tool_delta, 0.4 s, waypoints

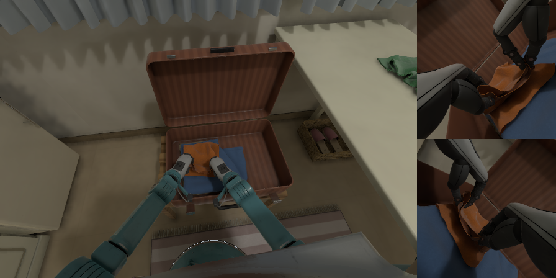R 21 712 296, -17 92 34, -40 -38 83, 0, tips 13 42 125, 21 50 126, 5 52 125. L -83 712 311, 12 93 36, -27 38 -88, 0, tips 16 -42 123, 22 -55 125, 5 -53 124. Base. Head -10 58. Camera 1194, 0 85 53, 100 0 0

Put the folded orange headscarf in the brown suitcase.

R501496504501500500500t508540477i497472485m500487493 L501503503499499500500t504467482i497525487m500510495 B500500500 E500500
